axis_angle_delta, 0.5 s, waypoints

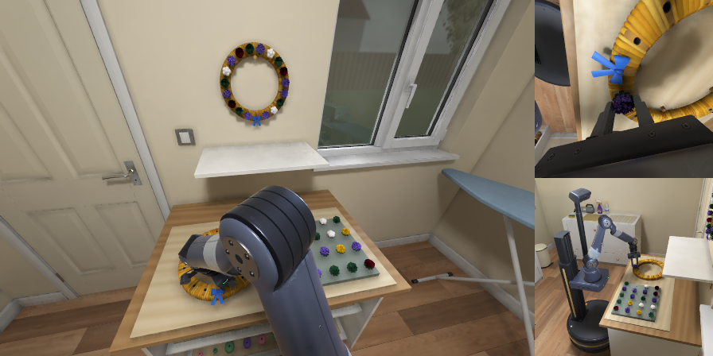R 407 203 76, 17 -29 -94, 86 50 0, 35. Base. Head -10 30. Camera 29 138 691, 85 -15 -50, -17 -98 0

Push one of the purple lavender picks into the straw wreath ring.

position: 0.0 0.0 -0.9; gripper: 2.6
base: 0.0 0.0 0.0
